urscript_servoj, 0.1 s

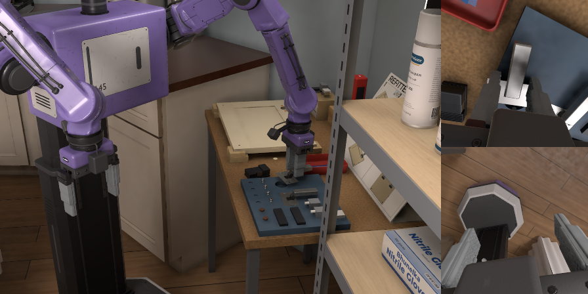R joints 166 28 5 140 118 44 -149, 340 -250 981, 0 0 -100, -1 -100 0, 94. L joints 125 0 -20 110 54 -27 14, 424 368 833, 0 0 -100, 90 -43 0, 34. Torso joints 785. Base. Camera 1145 -757 1548, -60 67 -44, 74 67 1
servoj([2.8929, 0.4944, 0.0857, 2.4482, 2.0537, 0.7721, -2.6037]) # right
rq_move(0) # right
servoj([2.1747, 0.0022, -0.3532, 1.9238, 0.9435, -0.4666, 0.2494]) # left
rq_move(163) # left
set_torso([0.785])
set_base([0.000, 0.000, 0.0000])

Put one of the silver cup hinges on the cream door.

servoj([2.1704, -0.0012, -0.3523, 1.9227, 0.9434, -0.4620, 0.2510]) # left
set_base([0.000, 0.000, -0.0006])
